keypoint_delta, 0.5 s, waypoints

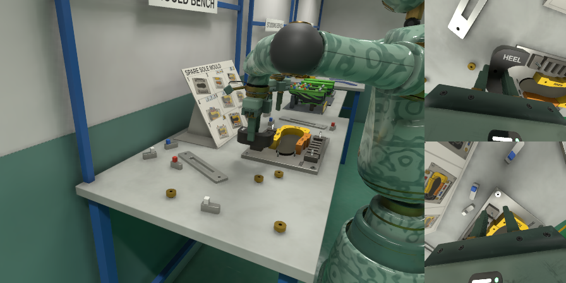R 260 297 1142, 1 100 0, 92 -1 39, 34. L 132 298 815, -1 100 -1, 44 1 90, 28. Base. Camera 409, 1 37 93, 100 -3 0

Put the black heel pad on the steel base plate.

R412514444508501486490501514 L601507554489499475513500525
